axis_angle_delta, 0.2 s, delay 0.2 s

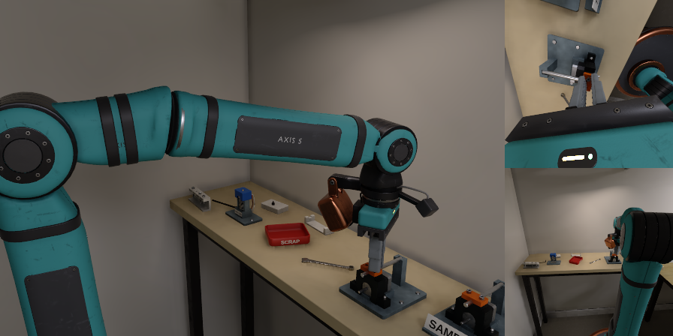R 297 -441 87, 0 0 -100, -93 36 0, 11. Camera -504 -324 526, 94 13 -31, 13 -99 -1

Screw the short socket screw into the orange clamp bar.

position: 0.0 -0.1 0.0; rotation: 0.01 0.01 1.00 34.7; gripper: 0.0
